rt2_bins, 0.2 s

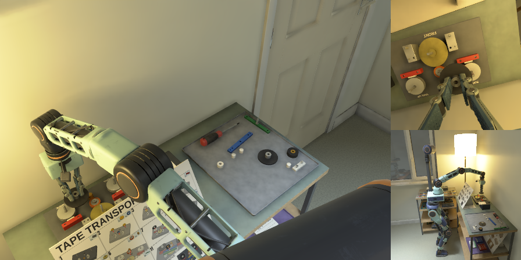R 697 120 133, 0 0 -100, 3 100 0, 20. Base. Camera -61 278 1056, 55 -46 -70, -65 -76 0

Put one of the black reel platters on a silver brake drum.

0 134 151 125 128 128 128 229 128 128 128
